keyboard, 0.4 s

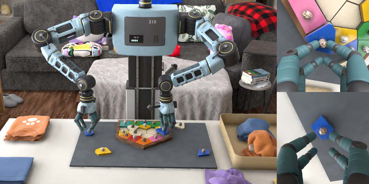R -242 903 1719, -2 100 -7, 95 0 -30, 24, tips 19 -20 131, 19 20 131, -19 20 131, -19 -20 131. L 138 893 1712, 7 100 1, -25 1 97, 11, tips 19 13 130, 19 -13 130, -19 -6 128, -19 6 128. Base. Camera 1755, 0 39 92, 100 0 0

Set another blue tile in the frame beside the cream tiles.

R> f12 w1 L> f14 x11
